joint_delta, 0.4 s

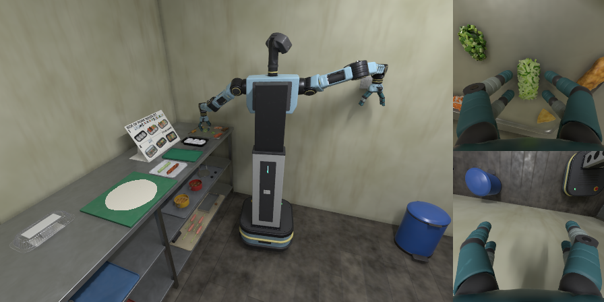R joints 47 124 -62 85 -66 83 55, 216 -671 1134, 0 0 -100, 0 100 0, 112, tips 19 -66 131, 19 66 131, -19 66 131, -19 -66 131. L joints 26 48 -4 40 -134 78 68, 413 616 825, 1 0 -100, -20 98 -1, 48, tips 19 32 131, 19 -32 131, -19 -32 131, -19 31 131. Torso joints 791. Base. Camera -1449 -35 1576, 87 21 -45, 21 -98 -5

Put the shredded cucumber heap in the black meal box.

R500500501501500500501500 L514491491471494482490497t500498500i500503501m500503501r500498501 B500500500
